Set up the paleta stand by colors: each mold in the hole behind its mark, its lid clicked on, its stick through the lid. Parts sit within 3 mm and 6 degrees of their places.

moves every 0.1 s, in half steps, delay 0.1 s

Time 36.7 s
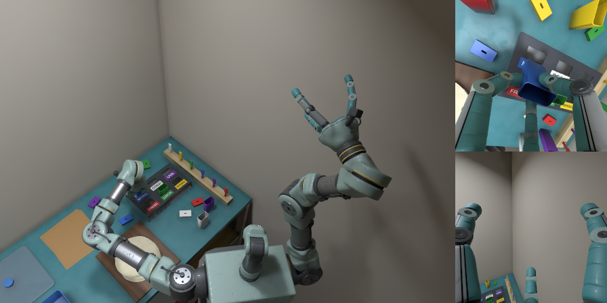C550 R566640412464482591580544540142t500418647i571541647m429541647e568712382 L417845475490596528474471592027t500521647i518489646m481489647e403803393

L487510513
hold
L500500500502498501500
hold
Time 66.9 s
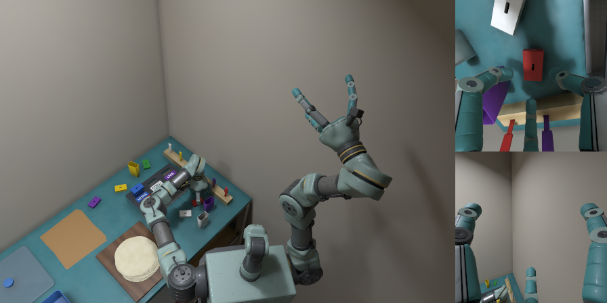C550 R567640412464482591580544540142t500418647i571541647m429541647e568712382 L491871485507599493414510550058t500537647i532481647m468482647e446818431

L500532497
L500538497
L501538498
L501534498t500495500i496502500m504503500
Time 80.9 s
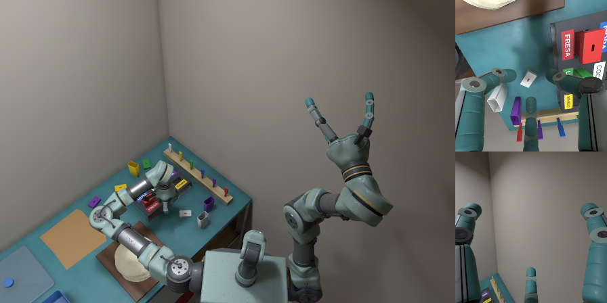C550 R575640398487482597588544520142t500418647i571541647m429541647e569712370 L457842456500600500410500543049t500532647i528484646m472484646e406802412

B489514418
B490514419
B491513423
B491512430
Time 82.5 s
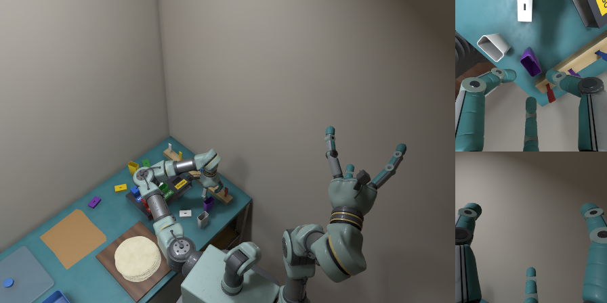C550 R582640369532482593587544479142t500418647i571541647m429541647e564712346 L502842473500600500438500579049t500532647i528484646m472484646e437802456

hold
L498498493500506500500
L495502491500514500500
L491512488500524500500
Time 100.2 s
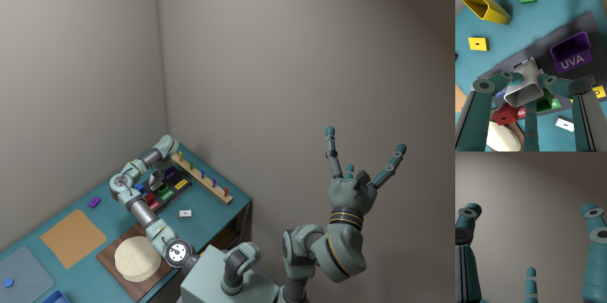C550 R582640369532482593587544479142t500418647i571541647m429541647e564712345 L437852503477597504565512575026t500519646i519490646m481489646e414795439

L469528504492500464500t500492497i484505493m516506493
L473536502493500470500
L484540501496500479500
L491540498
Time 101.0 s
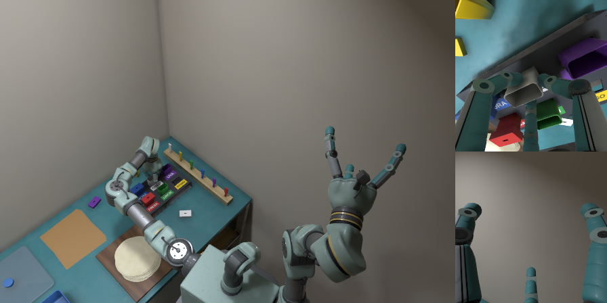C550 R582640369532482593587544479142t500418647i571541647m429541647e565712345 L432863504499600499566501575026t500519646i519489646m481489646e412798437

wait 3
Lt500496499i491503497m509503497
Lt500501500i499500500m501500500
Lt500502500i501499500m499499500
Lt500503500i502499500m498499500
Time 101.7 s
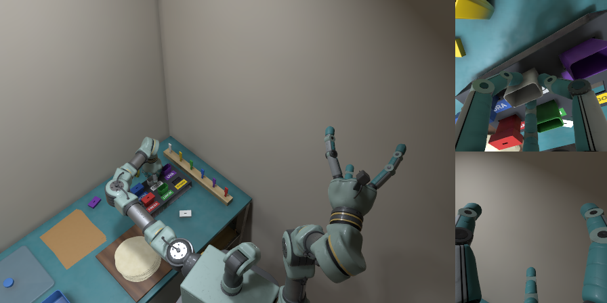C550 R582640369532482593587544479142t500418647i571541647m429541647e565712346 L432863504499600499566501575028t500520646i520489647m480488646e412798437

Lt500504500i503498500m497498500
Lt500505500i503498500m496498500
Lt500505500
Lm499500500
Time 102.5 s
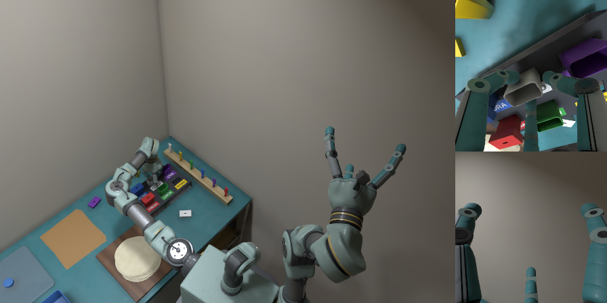C550 R582640369532482593587544479142t500418647i571541647m429541647e565712345 L432863504499600499566501575039t500527646i524486647m476486646e412798437

L533434470500514500500t500509501i508495500m492496500
L559442447500526500500m492495500
L586460425500538500500t500508500
L603476408500546500500m497498500
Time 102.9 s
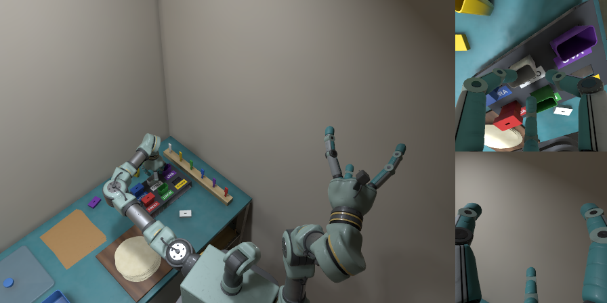C550 R582640369532482593587544479142t500418647i571541647m429541647e565712345 L438853499499600499572501569054t500535647i530483647m470483647e410797434

L612490400500550500500
L616500395500552500500
L618512396498552499500
L616524398500550497500
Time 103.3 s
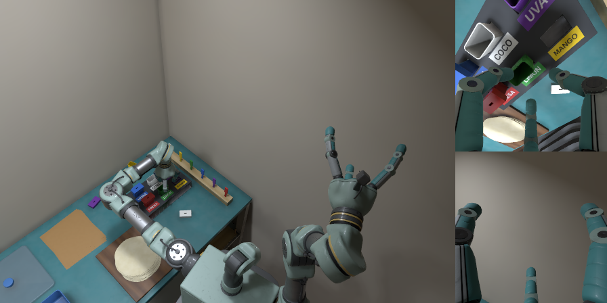C550 R582640369532482593587544479142t500418647i571541647m429541647e565712345 L453851486499600500586501551058t500537646i532482647m468482647e408798433

L609540404500548497500
L595558412498544499500e525498524
L575572429498538499500e525502524
L552578449498530499500e523504523
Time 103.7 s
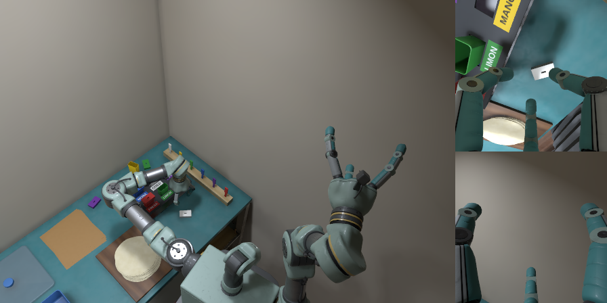C550 R582640369532482593587544479142t500418647i571541647m429541647e564712346 L470857472499600501597501526058t500537646i532482647m468482647e411798435

L532572469500522497500e515510517
L516556482500514497500e511510509
L507538490e505506506
hold
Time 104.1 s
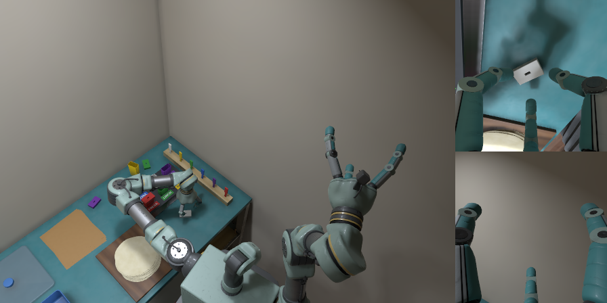C550 R582640369532482593587544479142t500418647i571541647m429541647e564712346 L477869466499600500599501512058t500537646i532482647m468482647e414799438

L501506496500502500500
hold
hold
hold
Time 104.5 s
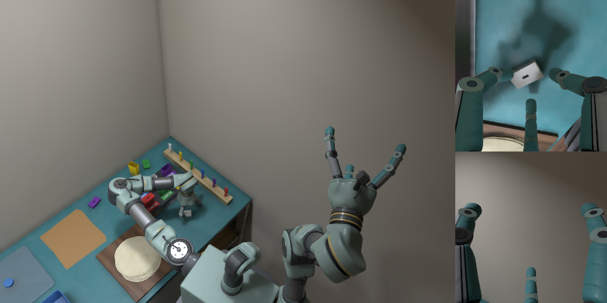C550 R582640369532482593587544479142t500418647i571541647m429541647e564712346 L477872465500600500599500510058t500537646i532482647m468482647e414799439

L501508498
L500518497
L500532497
L500538497
L501540498
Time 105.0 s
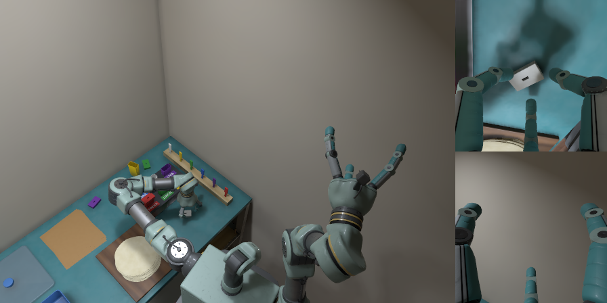C550 R582640369532482593587544479142t500418647i571541647m429541647e564712346 L477875465500600500599500510058t500537646i532482647m468482647e414800439

L501536498t500496500i496502500m503502500
L501526496i495503500m504503500
L501516496t500496500
Lt500496500i495503500m504502500
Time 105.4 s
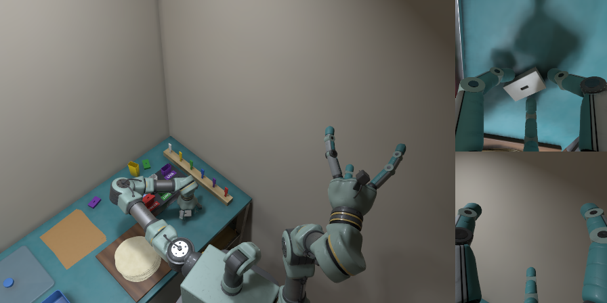C550 R582640369532482593587544479142t500418647i571541647m429541647e564712346 L477881465500600500599500510051t500534646i528484647m471483647e415801440

Lt500496500i495503500m504502500
Lt500496500i495503500m504502500
Lt500496500i495503500m504502500
Lt500496500i498501500m501501500
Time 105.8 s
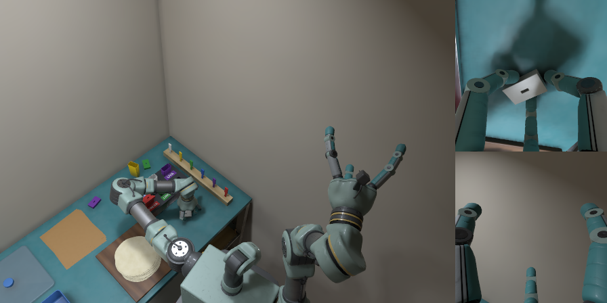C550 R582640369532482593587544479142t500418647i571541647m429541647e564712346 L477882465500600500599500510042t500529646i524486647m475485647e415801440

Lt500496501i500500499m500499500
Lt500496501m500499500
Lt500499499i495502498m504502498
Lt500495497i488506496m511507496
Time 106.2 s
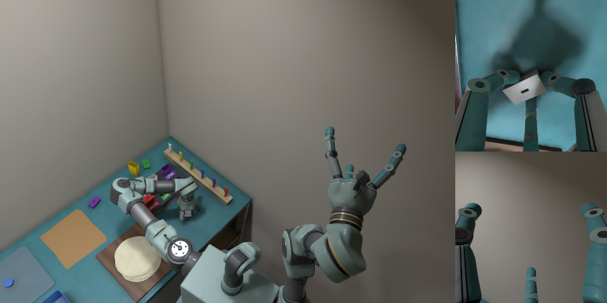C550 R582640369532482593587544479142t500418647i571541647m429541647e564712346 L477881465500600500599500510038t500525647i523487646m475485647e415801440

Lt500490495i483509493m517510493
L501490498t500488495i483509492m518509492
L501478498i483508493m518508493
L498460499502498501500
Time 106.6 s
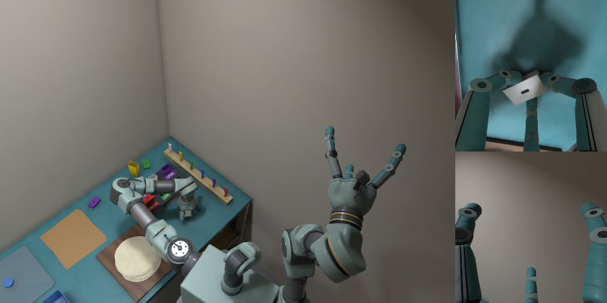C550 R582640369532482593587544479142t500418647i571541647m429541647e564712346 L477881465500600500599500510034t500524646i521489646m476487646e415801440

L497440500502494501500t500490496
L492420504503488500500
L485402509504482501500
L473392519504478501500
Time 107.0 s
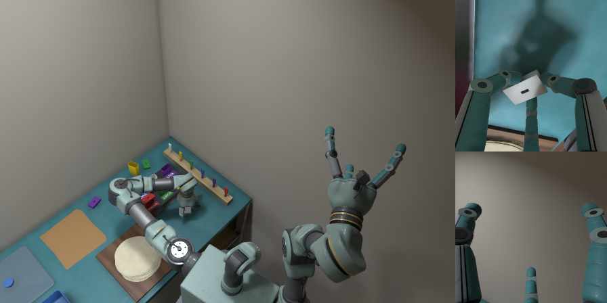C550 R582640369532482593587544479142t500418647i571541647m429541647e564712346 L477872466500600501599500514034t500524646i521489646m476487646e414800439

L457388533506472502500
L441396548506468502500
L425412558507462500500
L412432569509460502500
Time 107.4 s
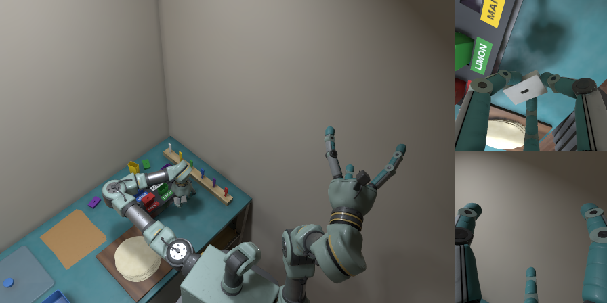C550 R582640369532482593587544479142t500418647i571541647m429541647e564712346 L470856472499600504596500528034t500524646i521489646m476487646e410797435

L404450575510458500500
L399466582510458500500
L397480582510456500500i483507493
L398490580512456501500
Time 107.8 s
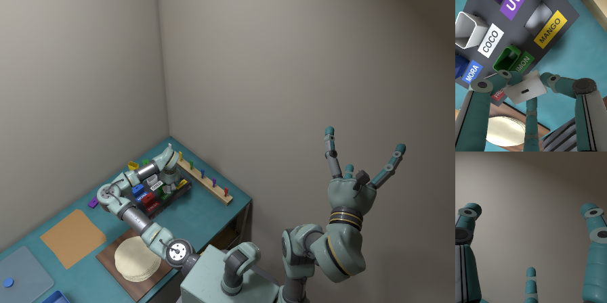C550 R581640369532482593587544479142t500418647i571541647m429541647e564712346 L453848486498600509586497552034t500524646i521489646m476487646e406798430

L402498576510458500500
L411502570510464500500
L424506560508468499500
L442508546508476499500
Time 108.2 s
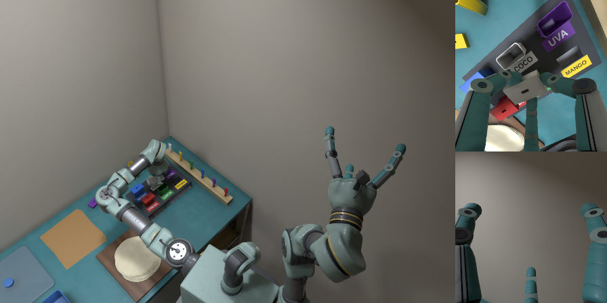C550 R582640369532482593587544479142t500418647i571541647m429541647e564712346 L438849497496599513573494568034t500524646i521489646m476487646e406798429

L458512531507482500500i482506492m518507492
L475510519
hold
L496500502502498501500
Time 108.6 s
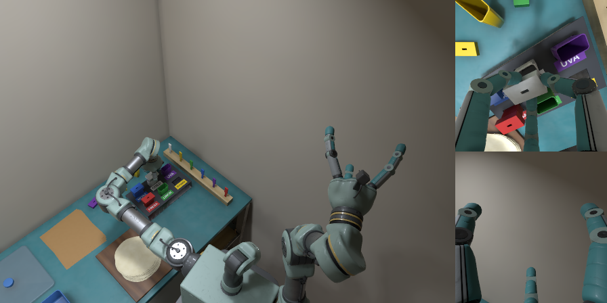C550 R582640369532482593587544479142t500418647i571541647m429541647e564712346 L433851502495599515567492574034t500523645i521488646m476487646e406798429

hold
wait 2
L500508497499498502500
L498520499498496506500
L498528499
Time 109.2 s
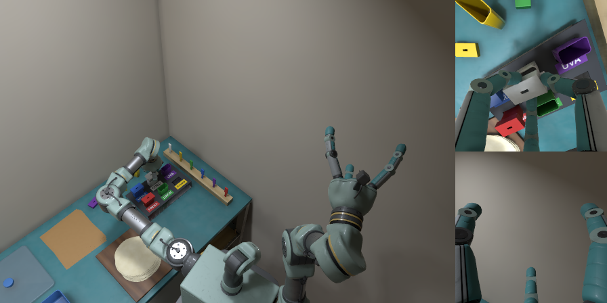C550 R582640369532482593587544479142t500418647i571541647m429541647e564712346 L432852502494599515566493574034t500523645i521488646m476487646e406798430

L500526497
L500518497
L500510497
L499504502
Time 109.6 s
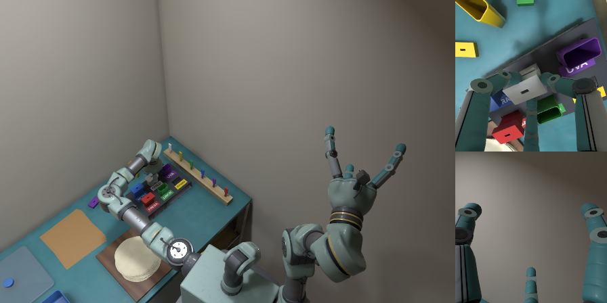C550 R582640369532482593587544479142t500418647i571541647m429541647e564712346 L432856502491599514566495575034t500523645i521488646m476487646e407799430

L500498507m519506492
L500498510498498499500
L501498508494500498500
L501500506488500496500
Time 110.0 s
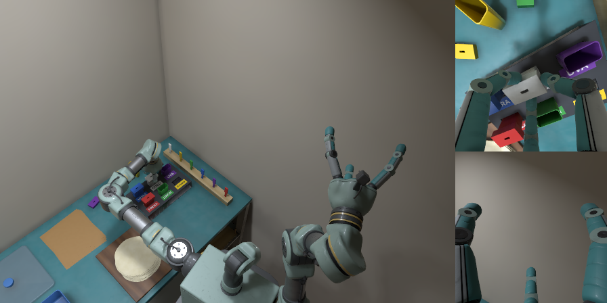C550 R582640369532482593587544479142t500418647i571541647m429541647e564712346 L432857504492599513565495576034t500523645i521488646m476487646e408798432

L499502504482500494500
L499504502480500493500
L500504500480500493500
L501504496486500495500
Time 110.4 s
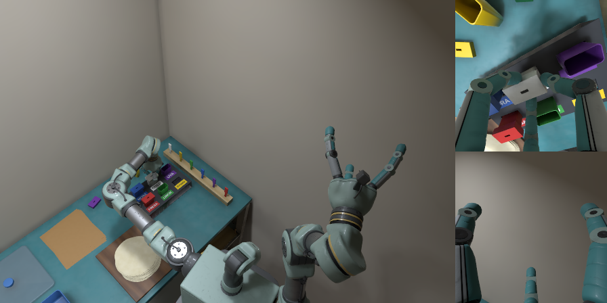C550 R582640369532482593587544479142t500418647i571541647m429541647e564712346 L432857505495600505565500576034t500523645i521488646m476487646e410798435

L500502493490500497500
Li482505492
hold
hold
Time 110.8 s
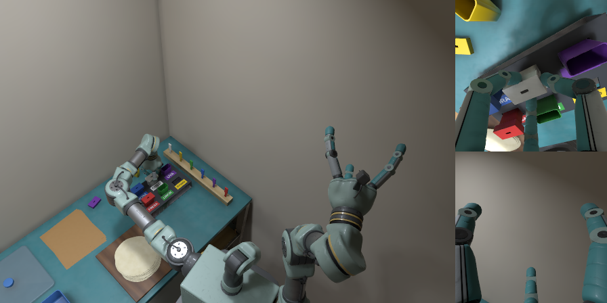C550 R582640369532482593587544479142t500418647i571541647m429541647e564712346 L432858504497600499565503576034t500523645i521488646m476487646e412798437

hold
Lt500493498i486505495m514505495
Lt500498499i495502498m505502498
Lt500501500i501500500m499500500
Lt500502500i502499500m499499500
Lt500503500i502498500m498498500
Lt500504500i503498500m497498500
Lm497498500
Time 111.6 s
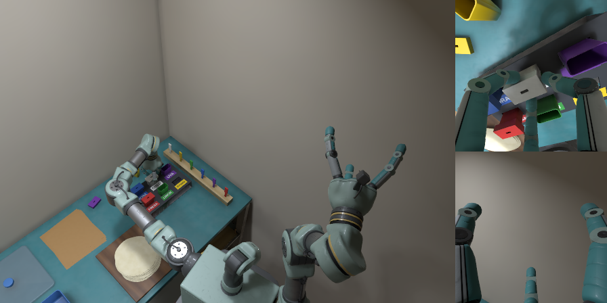C550 R582640369532482593587544479142t500418647i571541647m429541647e564712346 L432858504497600499565503576040t500526646i524487647m474485646e412798437

Lt500503500i503498500m499499500
Lt500503501
Li502499500
L501494496t500502501
L501486496
L501474496t500501500
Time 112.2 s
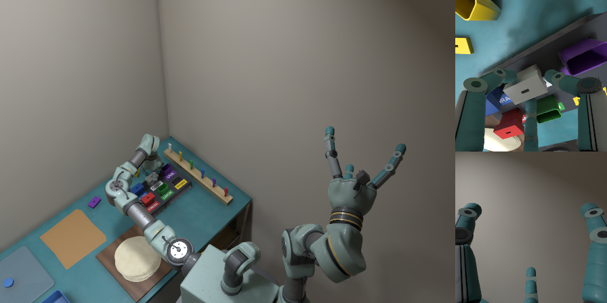C550 R582640369532482593587544479142t500418647i571541647m429541647e564712346 L432858504497600499565503576048t500531647i528484647m472484647e412798437

L501468496501500498500
L498468493502500497500t500495500i496502500m503502500
L493478487502500494500t500488500i489506500m510506500
L490488480t500488500m510506500
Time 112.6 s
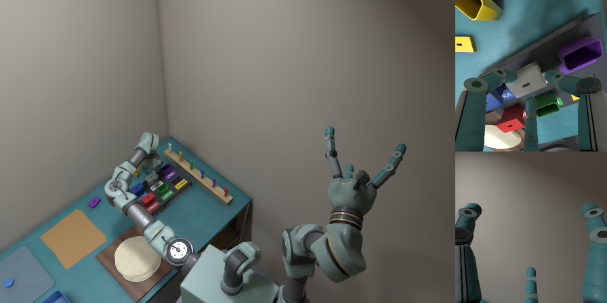C550 R582640369532482593587544479142t500418647i571541647m429541647e564712346 L431854504498600499565502576044t500529647i526485647m473485647e412797437

L492496481t500487500i489506500m511506500
L495498486501500498500t500494500i495503500m505503500
L498506493t500494500i495503500m505503500
L500512497t500494500i495503500m505503500
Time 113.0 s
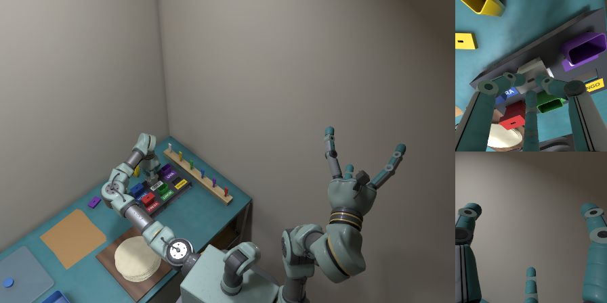C550 R581640369532482593587544479142t500418647i571541647m429541647e564712346 L430854501500600500565500576018t500515647i515491647m484491647e410798434

L500518497i495503500
L500520497t500494500i495503500
L500526497t500494500i495503500m500499500
L500530497t500495500i496503500
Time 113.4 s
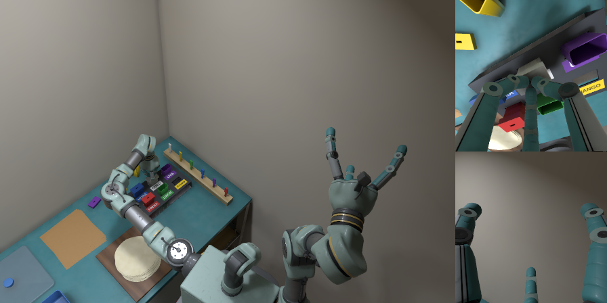C550 R582640368532482593587544479142t500418647i571541647m429541647e564712346 L430855501500600501565499576004t500507646i508494646m489493646e410798434

L497532498i497503500
L495534496i497504500
hold
hold
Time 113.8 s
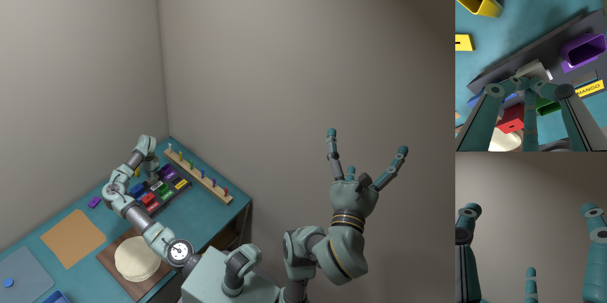C550 R582640367532482593587544479142t500418647i571541647m429541647e564712346 L431855502500600502565498576002t500505646i507494646m489492646e410798434

Lt500499500
hold
Lt500501500i500502500m499501500
Lt500495498i495505497m505504498
L495534496t500491495i489509493m511508494
L495534496t500488493i485511490m514510491
L495524494t500491495i488511492m511508493
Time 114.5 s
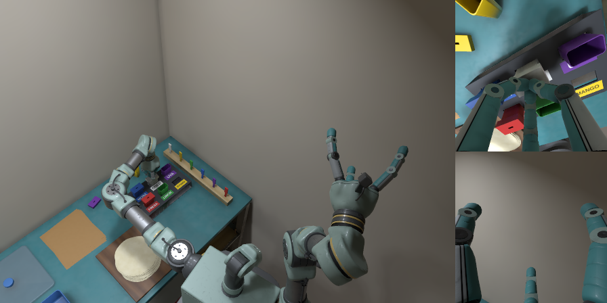C550 R582640368532482593587544479142t500418647i571541647m429541647e564712346 L431855502500600502566498576000t500503645i505493645m492494645e410798434

L493510492t500498498i495507497m505505497
L489492491496494502500t500507501i503502501m499501501
L481470488497486500500t500509502i506500502m497499502
L467458484499470502500t500513502i511496502m492495502
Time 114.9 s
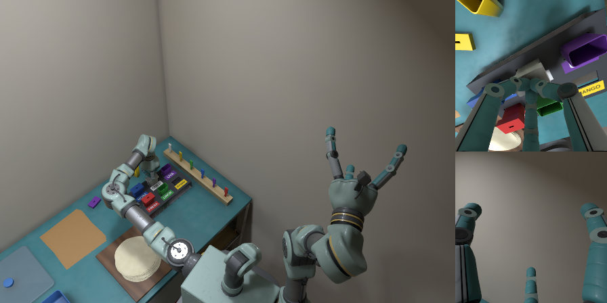C550 R582640369532482593587544479142t500418647i571541647m429541647e564712346 L430855502500600501565500576000t500507645i506495645m491495645e410798434

L449452478500450500500t500520501i516492501m486491501
L432460470502432501500t500523501i520488501m480489501
L417472467502420501500t500518500i517490500m483490500
L410482466502416501500t500510500m489494500
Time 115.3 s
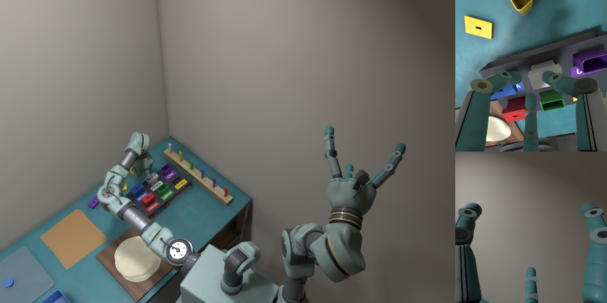C550 R582640368532482593587544479142t500418647i571541647m429541647e564712346 L420849498500600501537500593048t500533647i527484647m473484647e406798429

L404490467502412501500i505497500
L403494468502412501500
L404496467502412501500
L403496466504412501500e481512465
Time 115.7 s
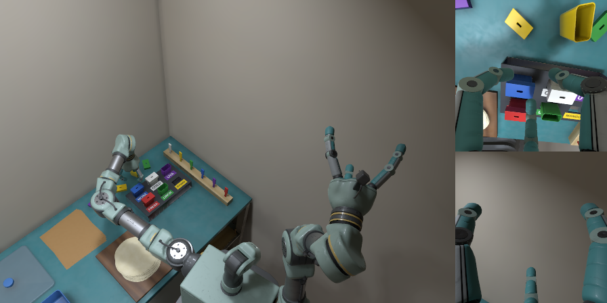C550 R581640369532482593587544479142t500418647i571541647m429541647e564712346 L407848494499600501497499600057t500537647i532482647m468482646e403799424

L404498464504412501500e483514467
L404502464504412501500e485514471
L404508464503412500500e490514477
L406512465503412500500
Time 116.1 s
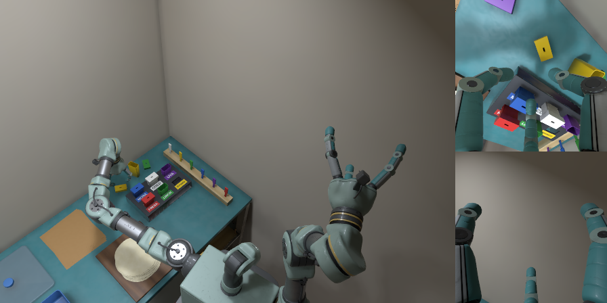C550 R582640369532482593587544479142t500418647i571541647m429541647e565712345 L392848489498600502451497587057t500537647i532482647m468482646e399801419

L406518465503412500500
L407526467504412501500
L407534467504412501500
L412546467504414501500
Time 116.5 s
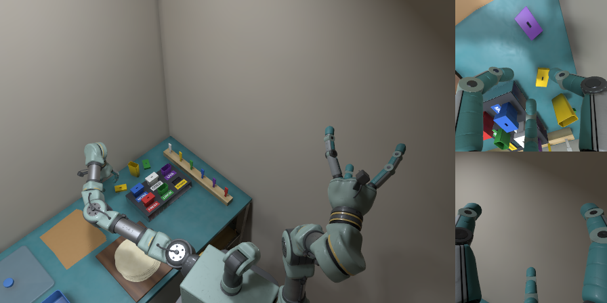C550 R582640369532482593587544479142t500418647i571541647m429541647e565712346 L377852484497600503416496555057t500537647i532482647m468482646e398802415

L422560470503418500500
L435570476503426500500e505522506
L453574482503436500500e507526508
L470568487504452501500
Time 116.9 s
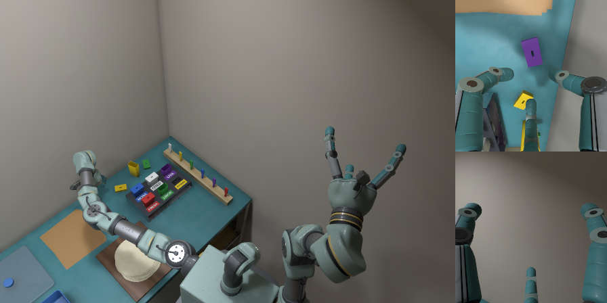C550 R582640369532482593587544479142t500418647i571541647m429541647e565712346 L365862480497600503401496514057t500537647i532482647m468482646e397805414

L485554491503466500500
L493536492502480501500
L499518494
hold
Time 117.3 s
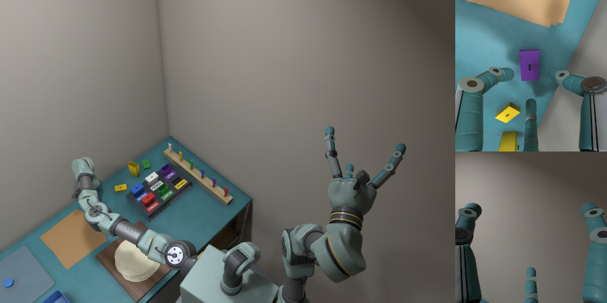C550 R582640369532482593587544479142t500418647i571541647m429541647e565712346 L362871479496600503400496495057t500537647i532482647m468482646e398808415

hold
hold
hold
L502506497
L501516498
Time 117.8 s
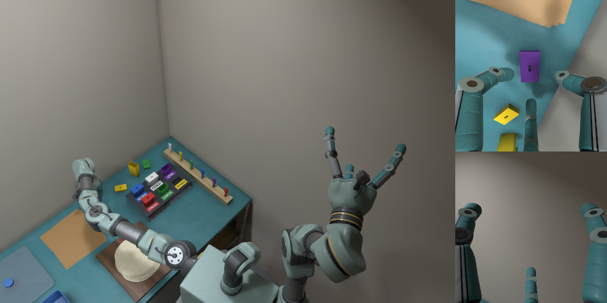C550 R582640369532482593587544479142t500418647i571541647m429541647e565712346 L362872479496600503400496494057t500537647i532482647m468482646e398808415

L501530498
L501538498
L501538496
L502534497t500496500i496502500m503502500
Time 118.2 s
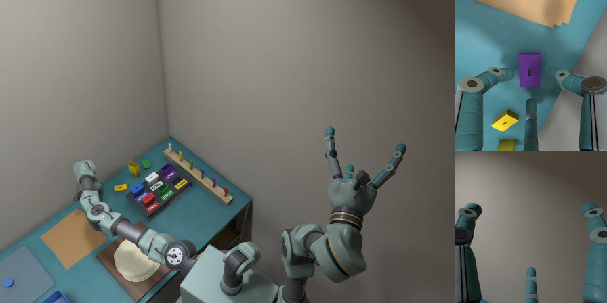C550 R582640369532482593587544479142t500418647i571541647m429541647e565712346 L362877479496600503400496494057t500537647i532482647m468482646e398809416

L501524496t500495500i496503500m504502500
L502514497t500495500i496503500m504502500
Lt500495500i496503500m504502500
Lt500495500i495502500m504502500
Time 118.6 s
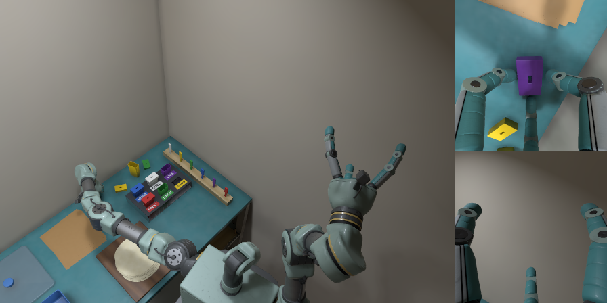C550 R582640369532482593587544479142t500418647i571541647m429541647e565712346 L362881479496600503400496494048t500531647i528484647m472484646e399810417

Lt500495500i495502500m504502500
Lt500495500i495502500m504502500
Lt500499500i500501500m504502500
Lm504503500
